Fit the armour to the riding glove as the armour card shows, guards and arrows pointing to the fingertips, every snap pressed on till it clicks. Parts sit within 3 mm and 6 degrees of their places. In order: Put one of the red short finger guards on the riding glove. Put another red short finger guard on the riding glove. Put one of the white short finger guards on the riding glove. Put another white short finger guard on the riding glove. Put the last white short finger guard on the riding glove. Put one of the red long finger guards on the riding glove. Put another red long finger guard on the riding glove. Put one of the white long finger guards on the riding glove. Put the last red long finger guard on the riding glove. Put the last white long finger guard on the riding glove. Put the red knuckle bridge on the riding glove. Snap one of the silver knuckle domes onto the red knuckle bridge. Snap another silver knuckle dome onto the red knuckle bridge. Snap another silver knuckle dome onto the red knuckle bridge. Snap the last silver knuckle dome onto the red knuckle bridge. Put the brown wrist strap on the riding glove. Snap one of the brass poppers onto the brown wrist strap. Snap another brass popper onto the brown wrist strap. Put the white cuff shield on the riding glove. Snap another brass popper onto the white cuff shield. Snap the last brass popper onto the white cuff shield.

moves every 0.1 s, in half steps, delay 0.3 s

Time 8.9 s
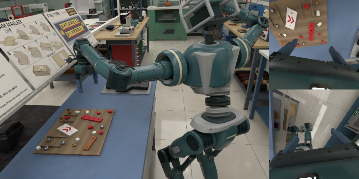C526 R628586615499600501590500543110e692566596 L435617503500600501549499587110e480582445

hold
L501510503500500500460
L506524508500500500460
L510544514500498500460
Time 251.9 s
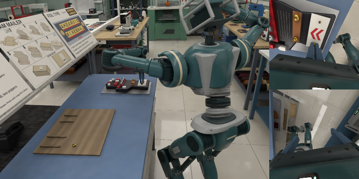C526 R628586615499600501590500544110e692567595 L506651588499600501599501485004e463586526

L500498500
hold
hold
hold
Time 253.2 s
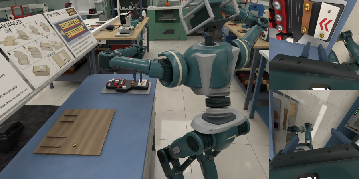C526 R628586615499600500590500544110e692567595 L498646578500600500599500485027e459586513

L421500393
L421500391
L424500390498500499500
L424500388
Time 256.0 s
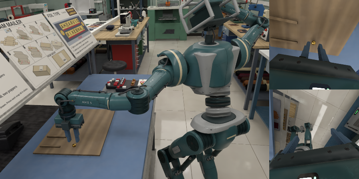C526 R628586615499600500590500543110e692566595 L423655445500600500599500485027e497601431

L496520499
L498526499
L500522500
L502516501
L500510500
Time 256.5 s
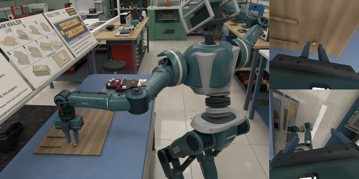C526 R628586615499600500590500543110e692566595 L422658445500600500599500485027e497602431

L500506500
hold
hold
L500500500500500500480
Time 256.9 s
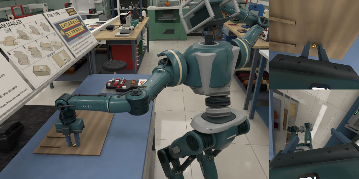C526 R628586615499600500590500543110e692566595 L422662445500600500599500485027e497603431

hold
hold
hold
hold
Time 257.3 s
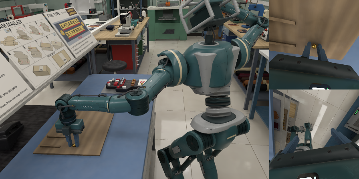C526 R628586615499600500590500543110e692566595 L422662445500600500599500485018e497603431

hold
L500486500
L501468503
L505446512e501492498
L510434526
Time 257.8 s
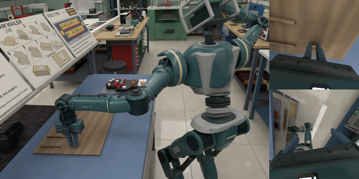C526 R628586615499600500590500543110e692566595 L422662445500600500599500485015e496603431

L522440555
L536456585
L545476609
L550492619
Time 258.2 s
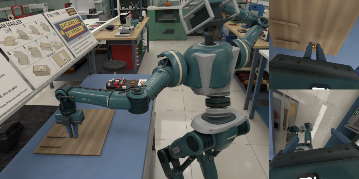C526 R628586615499600500590500544110e692567595 L424650449500600500599500485015e497601431

L553500624e482508511
L555502624e477508514
L557500625e466504521
L557502623500500500500e458496527
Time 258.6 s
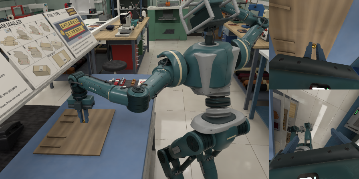C526 R628586615499600501590500544110e692566595 L434646471500600499599500485015e497599431

L559502624e449500536
L560500622
L560500622
L562502622
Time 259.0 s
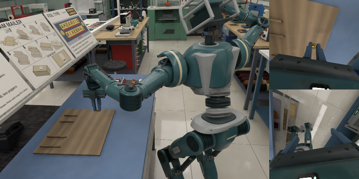C526 R628586615499600500590500543110e692567595 L446646497499600499599500485015e490600435

L562502621
L563500619
L564500617502500501500
L565500619
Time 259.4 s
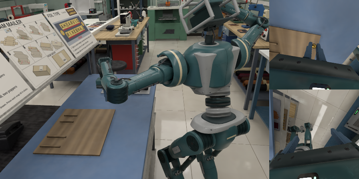C526 R628586615499600501590500543110e692566595 L459646522500600499599500485015e477598447

L564500617
L566498615
L568500616e478488636
L568500616
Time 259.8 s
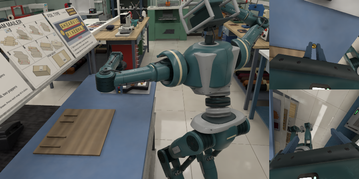C526 R628586615499600501590500543110e692566595 L471646544500600499599500485015e463596469

L568498616502500501500
L569500612
L567500607
L563500600
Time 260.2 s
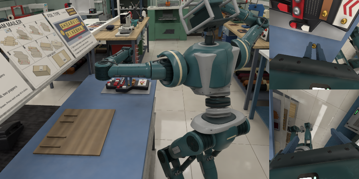C526 R628586615499600501590500544110e692567595 L487646571500600499599500485015e457594498

L556500587e537490596
L550502575e536490579
L538502560e531496560
L528502545502500501500e524504543
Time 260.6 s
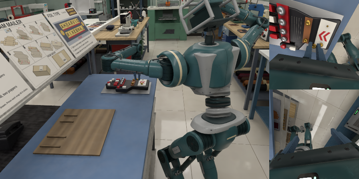C526 R628586615499600501590500543110e692566595 L501646593500600499599499485015e462593525

L516506528e515508526
L510508516e510504516
L504510508
L501508503
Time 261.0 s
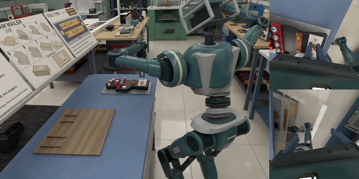C526 R628586615499600500590500544110e692566595 L508646604500600500599500485015e469592539

hold
L500502500
hold
hold
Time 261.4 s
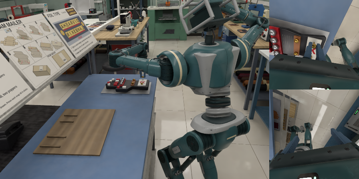C526 R628586615499600500590500543110e692566595 L509648606500600500599500485015e470593541

hold
L500506500
L501510498
L501512498
L500512500
L500512500
L500512500
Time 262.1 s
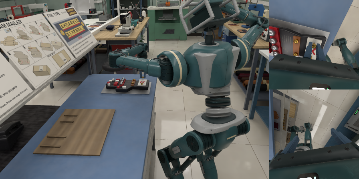C526 R628586615499600500590500544110e692566595 L509649606500600500599500485015e470594541

L500508500
L498506499
hold
hold
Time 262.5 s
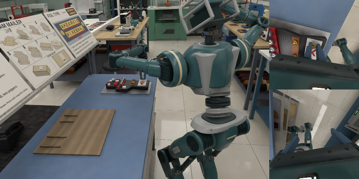C526 R628586615499600500590500544110e692566595 L509652605500600500599500485015e470595541

hold
L501500498500500500510
L501500498500500500506
hold
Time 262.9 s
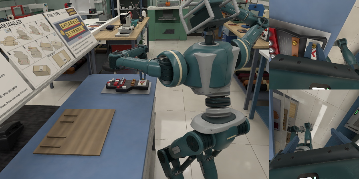C526 R628586615499600500590500543110e692566595 L509653606500600500599500485015e470595541

hold
L499498502
L499488502
L500480500
L501482498
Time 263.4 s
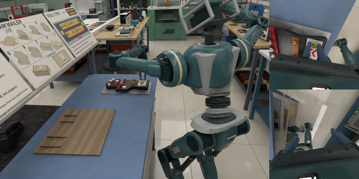C526 R628586615499600500590500544110e692566595 L509653605500600500599500485021e470595541

L501488498
hold
hold
L500500500500500500486
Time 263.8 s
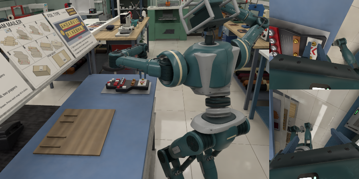C526 R628586615499600500590500543110e692566595 L509649605500600500599500485021e470594541

hold
hold
hold
L500502500
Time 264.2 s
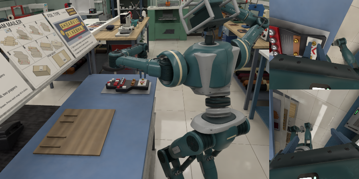C526 R628586615499600500590500543110e692566595 L509649605500600500599500485018e470594541

L500512500
L500522500
L500524500
L500524500
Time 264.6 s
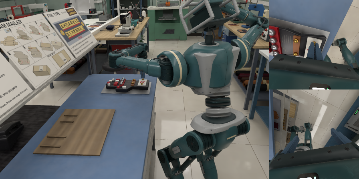C526 R628586615499600500590500543110e692566595 L509649605500600500599500485003e470594541

L500524500
L500522500
L500510500
L500498500
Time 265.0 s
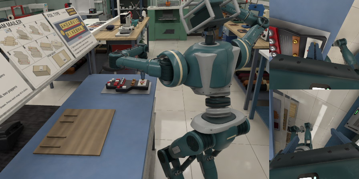C526 R628586615499600501590500544110e692566595 L509651605500600501599501485003e470595541

L500496500
L500494500
hold
hold
L500484500
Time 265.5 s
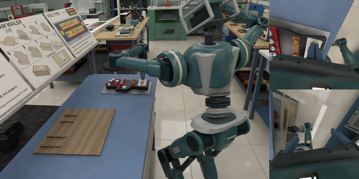C526 R628586615499600500590500543110e692567595 L509651605500600500599500485003e470595541

L500462500
L499428502e504460501
L500406500498500499540
L498394499500500500540
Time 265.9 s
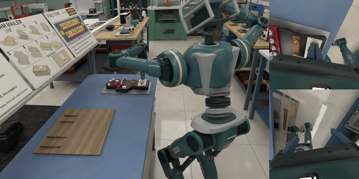C526 R628586615499600500590500544110e692566595 L509649605500600500599500485003e470594541

L497402497500500500540
L492426491500500500540
L491454489498500499540
L489480488500500500540
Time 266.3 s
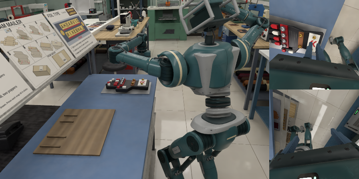C526 R628586615499600500590500544110e692567595 L509634605500600500599500485013e471586541

L494494492500500500540
L497500497500500500540
L498500499500500500540
L498500499500500500538
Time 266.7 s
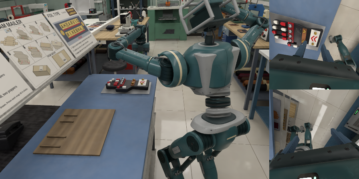C526 R628586615499600500590500544110e692567595 L507620603500600500599500485053e470581539

hold
hold
hold
hold
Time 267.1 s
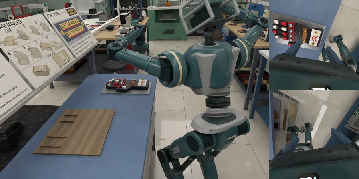C526 R628586615499600500590500544110e692567595 L507620603500600500599500485089e470581538

hold
hold
hold
hold
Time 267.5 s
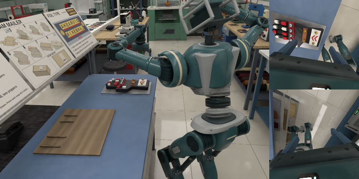C526 R628586615499600500590500544110e692567595 L507620603500600500599500485109e470581538

hold
hold
hold
hold
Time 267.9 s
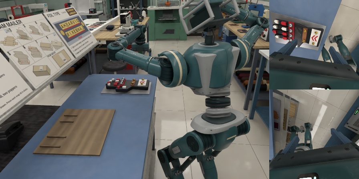C526 R628586615499600500590500544110e692567595 L507620603500600500599500485109e470581538

hold
hold
hold
hold
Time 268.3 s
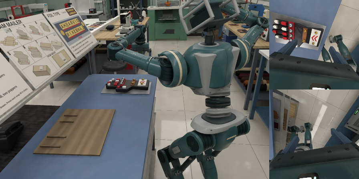C526 R628586615499600500590500543110e692567595 L507620603500600500599500485109e470581539

done
